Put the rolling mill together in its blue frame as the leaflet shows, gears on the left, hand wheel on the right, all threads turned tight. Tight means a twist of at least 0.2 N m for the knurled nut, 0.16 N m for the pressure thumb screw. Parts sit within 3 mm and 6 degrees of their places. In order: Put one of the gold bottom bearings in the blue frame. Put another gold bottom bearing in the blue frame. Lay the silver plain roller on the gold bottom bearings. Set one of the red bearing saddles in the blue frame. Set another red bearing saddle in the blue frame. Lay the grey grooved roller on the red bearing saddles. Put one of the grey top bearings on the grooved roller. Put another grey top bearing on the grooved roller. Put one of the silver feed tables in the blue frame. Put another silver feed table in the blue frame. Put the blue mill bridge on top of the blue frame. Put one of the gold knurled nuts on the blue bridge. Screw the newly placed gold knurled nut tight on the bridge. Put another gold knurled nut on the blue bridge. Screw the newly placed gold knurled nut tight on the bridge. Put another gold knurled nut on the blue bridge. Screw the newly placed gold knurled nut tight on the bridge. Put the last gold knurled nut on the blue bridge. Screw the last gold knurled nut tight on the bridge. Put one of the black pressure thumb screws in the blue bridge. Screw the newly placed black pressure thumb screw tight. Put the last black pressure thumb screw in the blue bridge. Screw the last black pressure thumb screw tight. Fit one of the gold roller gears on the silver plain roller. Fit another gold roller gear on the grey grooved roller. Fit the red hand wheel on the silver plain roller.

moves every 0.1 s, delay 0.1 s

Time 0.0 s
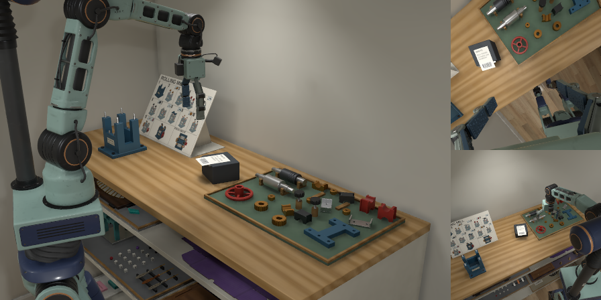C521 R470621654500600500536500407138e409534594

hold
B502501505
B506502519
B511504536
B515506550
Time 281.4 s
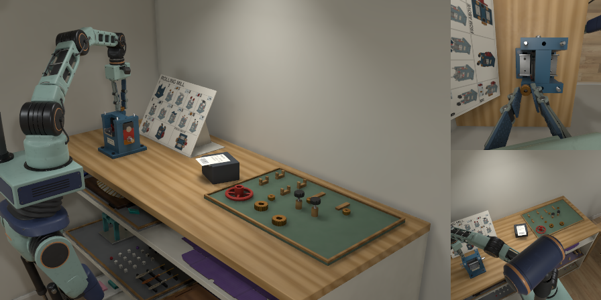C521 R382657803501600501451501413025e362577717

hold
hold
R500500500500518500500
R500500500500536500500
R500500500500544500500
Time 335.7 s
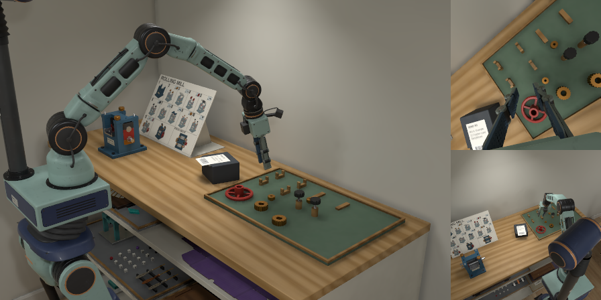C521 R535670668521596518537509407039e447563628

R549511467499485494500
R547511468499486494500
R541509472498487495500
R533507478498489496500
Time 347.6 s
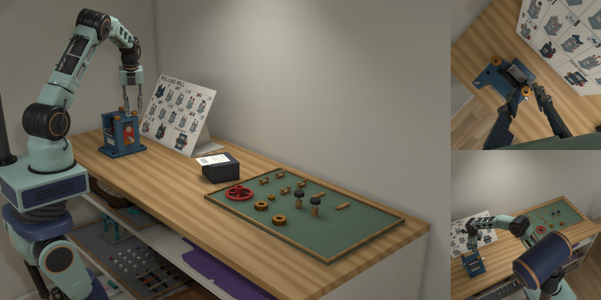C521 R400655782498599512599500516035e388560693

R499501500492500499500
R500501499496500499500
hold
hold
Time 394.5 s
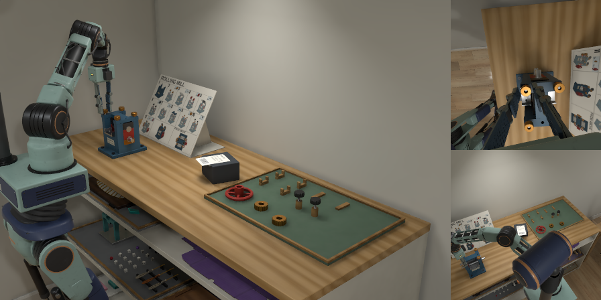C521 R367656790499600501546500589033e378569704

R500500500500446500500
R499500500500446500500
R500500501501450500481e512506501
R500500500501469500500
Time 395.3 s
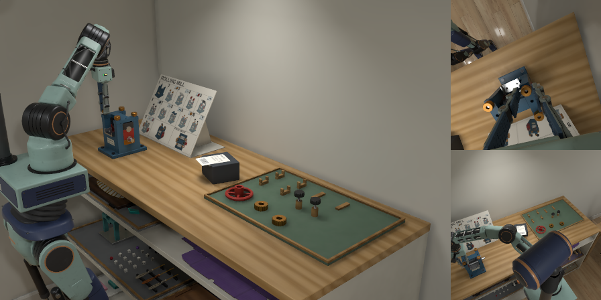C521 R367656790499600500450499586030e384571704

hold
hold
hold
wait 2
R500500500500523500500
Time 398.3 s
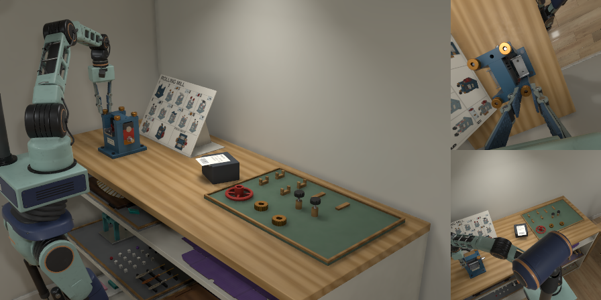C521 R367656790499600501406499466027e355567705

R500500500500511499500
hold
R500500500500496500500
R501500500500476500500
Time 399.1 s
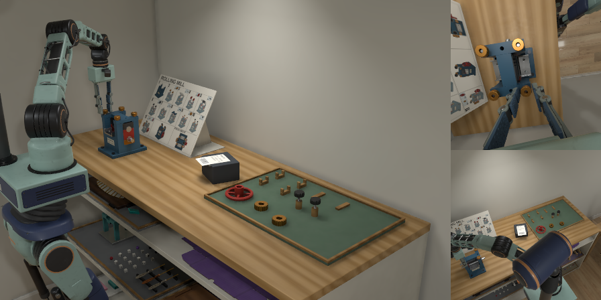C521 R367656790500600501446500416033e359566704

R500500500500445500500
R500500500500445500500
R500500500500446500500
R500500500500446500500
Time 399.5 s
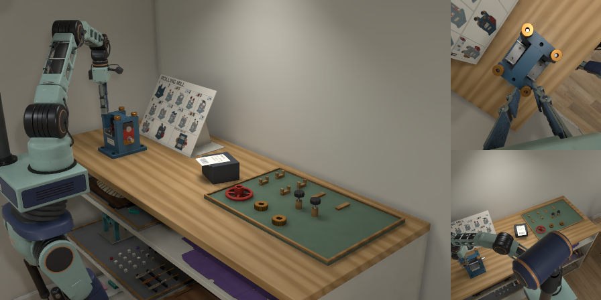C521 R367656790500600501526501403033e364566704

R500500500500445500500
R500500500500445500500
R500500500500445500500
R500500500500446500500
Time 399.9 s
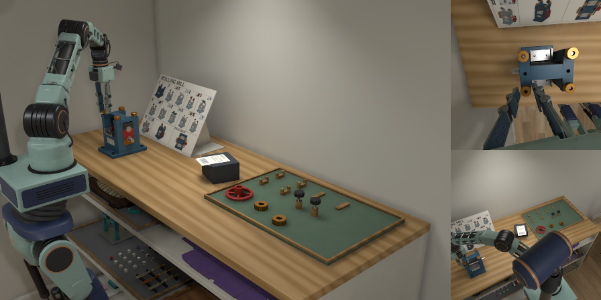C521 R367656790500600501584501446033e368566704

R500500500500446500500
R500500500500446500500
R500500500500446500500
R500500500500446500500
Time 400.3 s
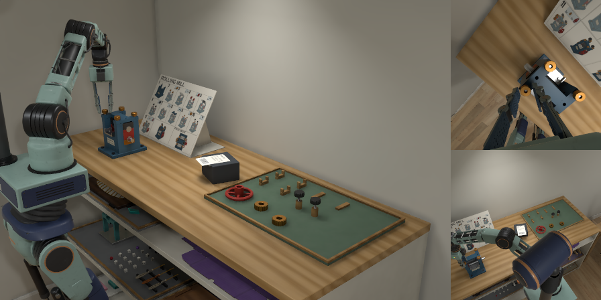C521 R367656790500600501594500535033e374567704

R500500500500445500500
R500500500500445500500
R500500500500446500500
R500501500500446500500
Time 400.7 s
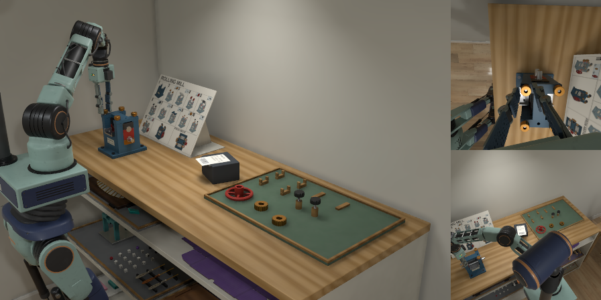C521 R367656790499600500537500593033e378569704

R500500500501446500500
R499500500501446500500
R500500500500449500481
R500501500500469500500
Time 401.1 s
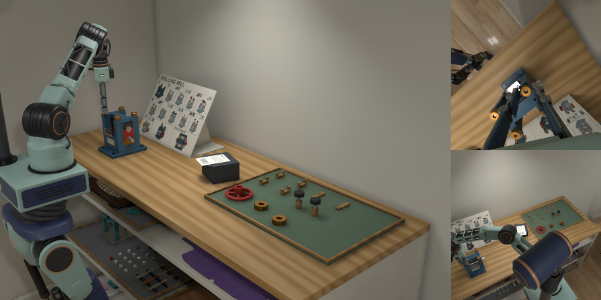C521 R367656790500600501466499594033e382570704

R500500500500489500500
hold
hold
hold
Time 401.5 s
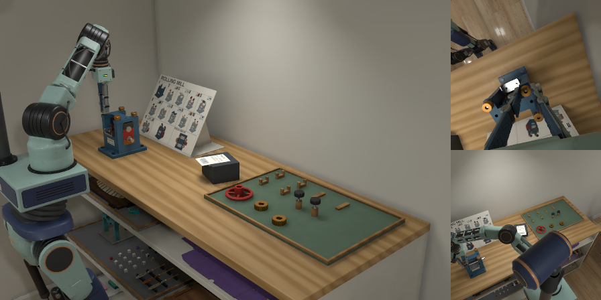C521 R367656790500600500449499586025e383571704

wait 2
R500499500500524500500
R500499500500547500500
R500499500500554500500e493496499
R500499499500554500500
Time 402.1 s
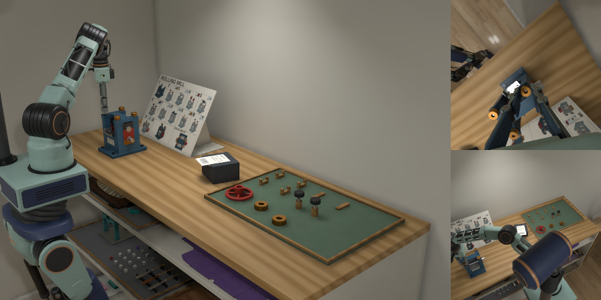C521 R367656790499600501492499600025e381570704

R500499499500555500500
R500499500499555500500
R500499500499554500500
R500499499500554500500
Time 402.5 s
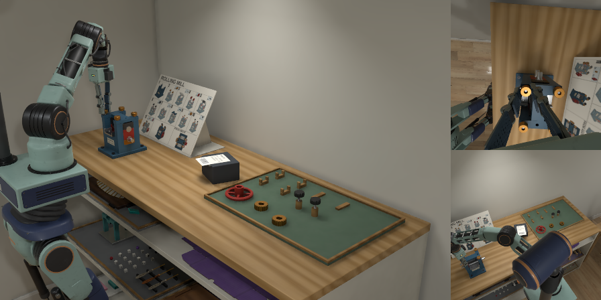C521 R367656790499600501568500573025e376568704

R500499499500555500500
R500499499499555500500
R500499499499554500500
R500499499500554500500
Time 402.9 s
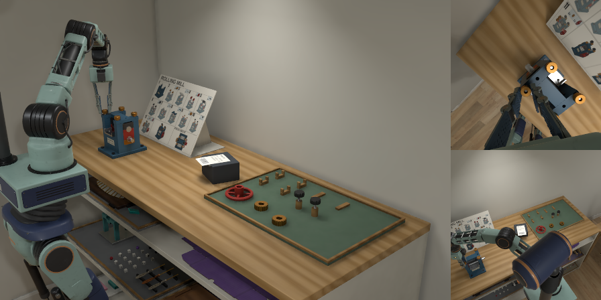C521 R367656790500600501600500509025e372567704

R501499499500554500500
R501499499500555500500
R501499499500554500500
R501499499500555500500
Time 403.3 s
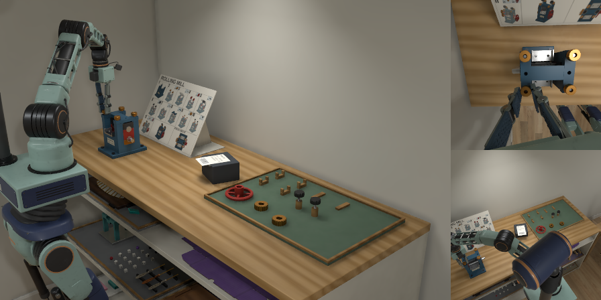C521 R367656790499600501567501426025e366566704

R501499499500555500500
R501499499500554500500
R501499499499555500500
R501499499499555500500
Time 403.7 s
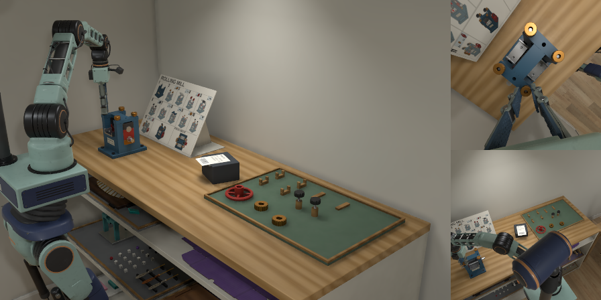C521 R367656790499600501489501401025e361566704

R501499499500554499500
R501499499500554499500
R501499499499555500500
R501499499499550500510
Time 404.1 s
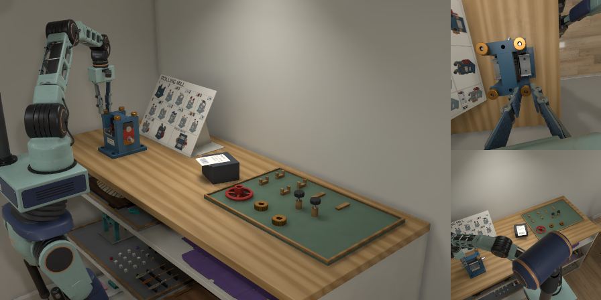C521 R367656790499600501419500441025e356566705

R501499499500531499508
R501499499500511499500
hold
R500502501500496500500
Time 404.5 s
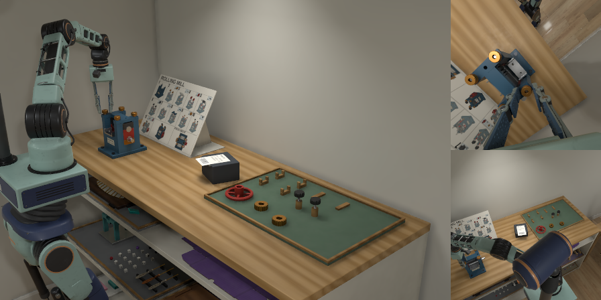C521 R367656790500600501403500476033e354567705

R500501500500476500500
R500500500500456500500
R500500500500447500500
R499500500500445500500
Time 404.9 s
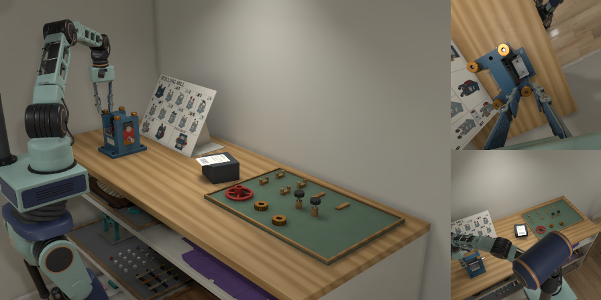C521 R367656790499600501423500436033e358566705

R499500500500446500500
R500500500500446500500
R500500500500445500500
R500499500500446500500
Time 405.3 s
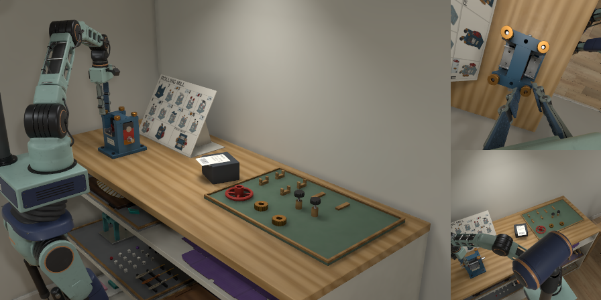C521 R367656790500600501496501400033e362566704

R500499500500446500500
R500500500500446500500
R500501500500446500500
R500501500500445500500
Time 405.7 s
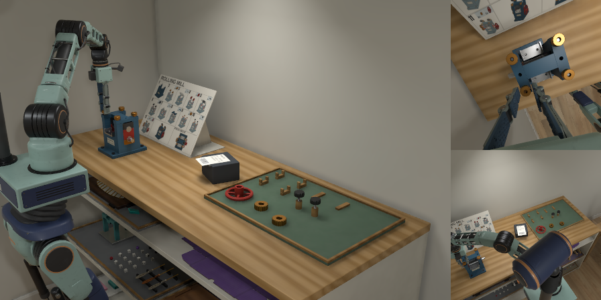C521 R367656790500600501571501429033e367566704

R500500500500446500500
R500500500500446500500
R500500500500445500500
R500500500500445500500
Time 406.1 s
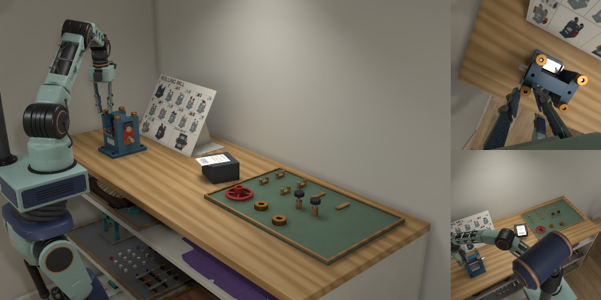C521 R367656790500600501600500505033e372567704

R500500500500446500500
R500500500500445500500
R500500500500445500500
R500500500500446500500
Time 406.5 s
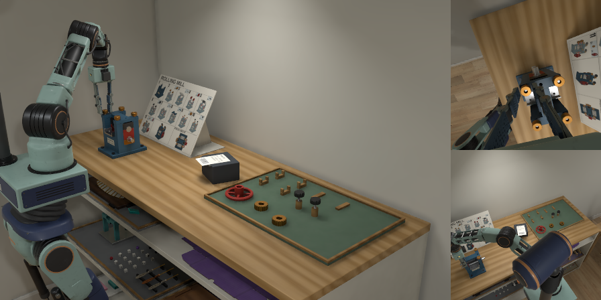C521 R367656790499600500564500577033e377568704

R500500500501446500500e514505500
R500500500501445500500
R500500500500445500500
R499500500500450500481
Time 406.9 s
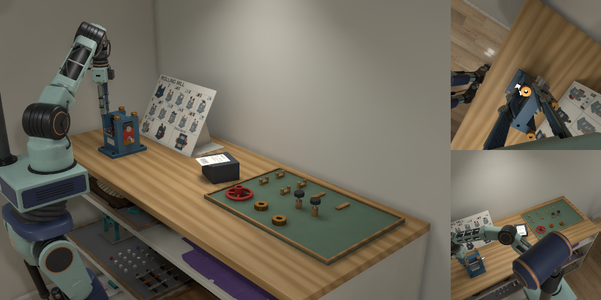C521 R367656790499600501496499600033e381570704

R500501500500469500500
R500500500500489500500
hold
hold
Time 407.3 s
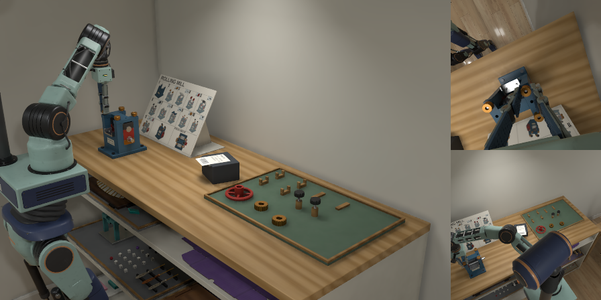C521 R367656790499600500449499586024e384572705

hold
R500500500500524500500
R500500500500547500500
R500500500500554500500
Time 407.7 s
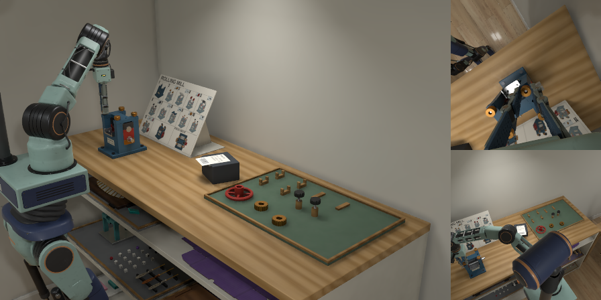C521 R367656790499600501483499598024e382571704

R500500500499554500500
R500500500499554500500
R501500499500554500500
R501500499499554500500
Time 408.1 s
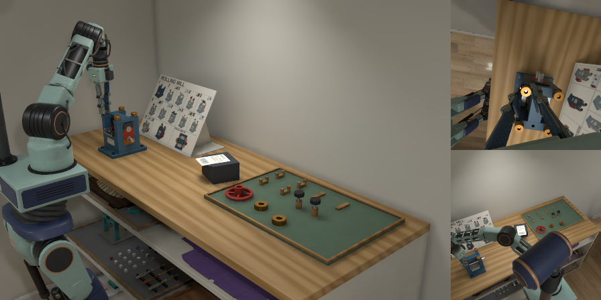C521 R367656790499600501560500580024e377568704

R501500499499555500500
R500500499499555500500
R500500499499555500500
R500500499499555500500
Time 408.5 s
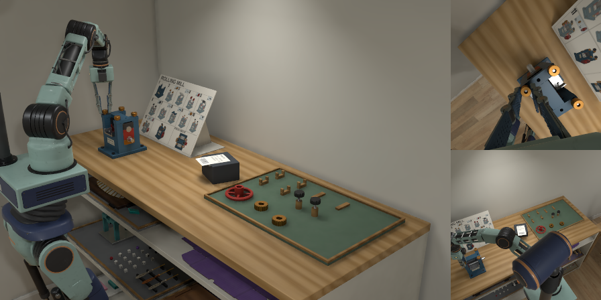C521 R367656790499600501600501509024e372567704

R500500499499555500500
R500500499499554500500
R500500499500554500500
R500500499500555500500
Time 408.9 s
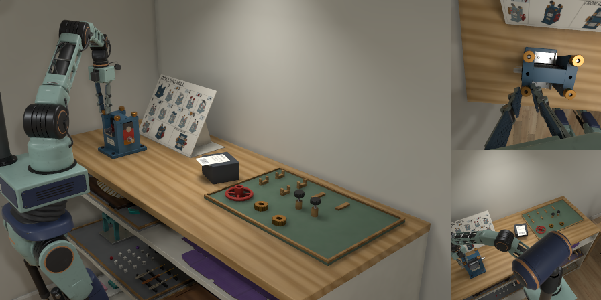C521 R367656790499600501574501432024e367566704

R500500499499554500500
R500500499499555500500
R500500499500555500500
R500500499500554500500
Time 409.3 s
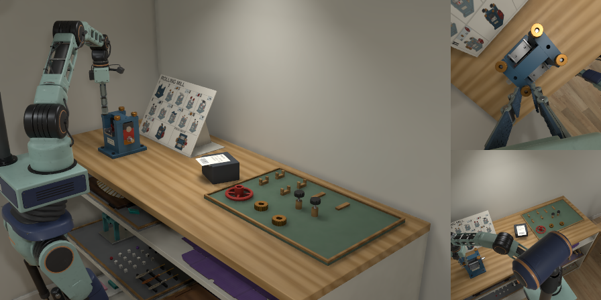C521 R367656790499600501499501400024e362566704

R500500499499554500500e492500501
R500500500499554500500
R501500500499555500500
R501500500500554499500
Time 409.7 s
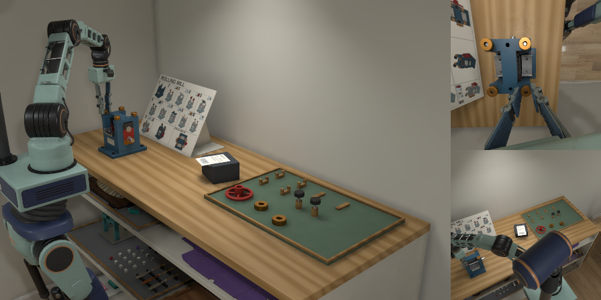C521 R367656790499600501426500433024e358566705

R501500500500551499510
R501500500500531500508
R500500500500511500500
hold
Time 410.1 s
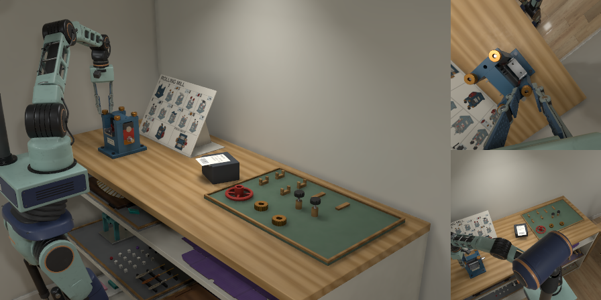C521 R367656790499600501403499476033e355566705

R500500500500496499500
R500500500500476499500
R500500500500456500500
R500500500500447500500
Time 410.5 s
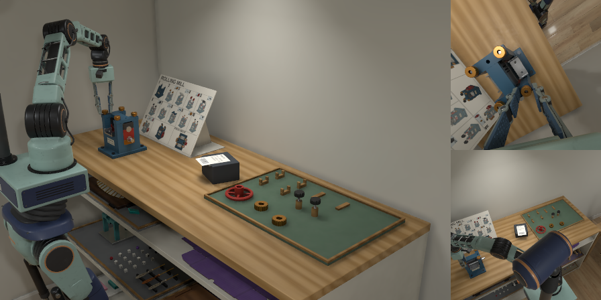C521 R367656790500600501412500453033e356566705

R500500500500446500500
R499500500500446500500
R500500500500445500500
R501500500500446500500
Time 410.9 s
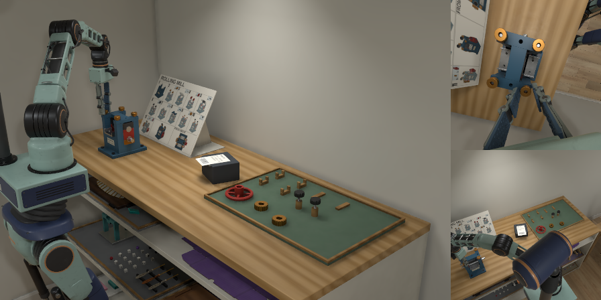C521 R367657790500600501485501401032e362566704

R500500500500446500500
R500500500500445500500
R500500500500445500500
R500500500500445500500
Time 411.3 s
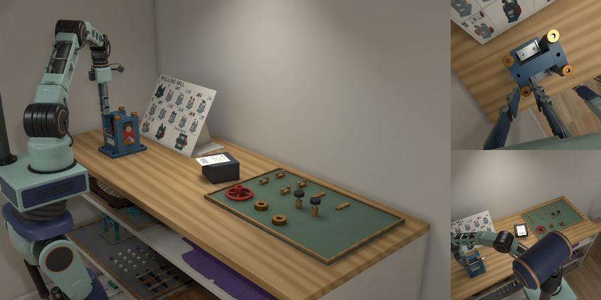C521 R367656790500600501563501422032e367566704

R500500500500445500500
R500500500500445500500
R500500500500446500500
R499501500500445500500
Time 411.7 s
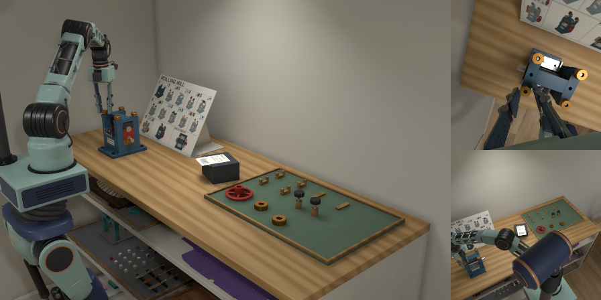C521 R367656790499600501599501484033e370566704

R500501500500446500500
R500500500500446500500
R500499500500446500500
R500500500500446500500
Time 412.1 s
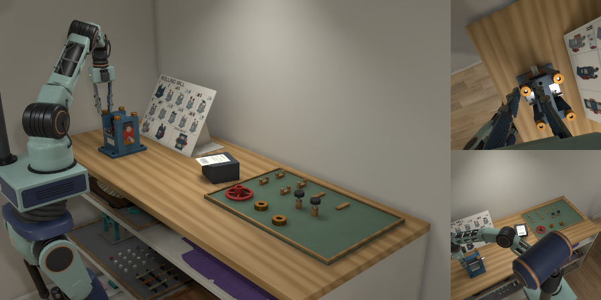C521 R367656790499600501578500562033e375568704

R500500500500446500500
R499500500500446500500
R500500500501445500500
R500500500501445500500
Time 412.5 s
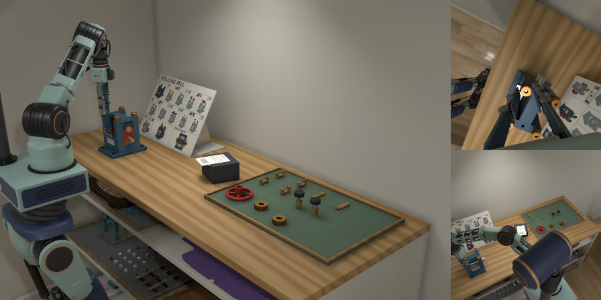C521 R367656790500600501496499600032e381570704

R500500500500450500481
R499501500500469500500
R500501500500489500500
hold
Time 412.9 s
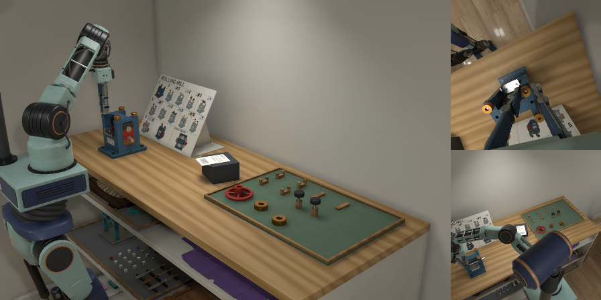C521 R367657790499600501450499586025e383571704

hold
hold
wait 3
R500500500500523500500
R500500500500546500500
